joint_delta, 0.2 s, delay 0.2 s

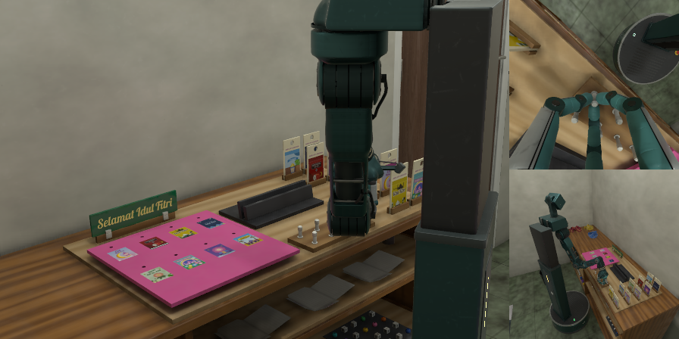R joints 74 18 107 -17 -89 -157, 165 -428 54, 0 1 -100, 22 98 1, 8, tips 0 -11 152, 11 6 151, -11 6 152. Torso joints 643. Base. Camera -239 1091 676, 40 -86 -30, -91 -41 -4

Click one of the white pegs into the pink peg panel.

R497513527500462488504t500521487i475485481m526485480
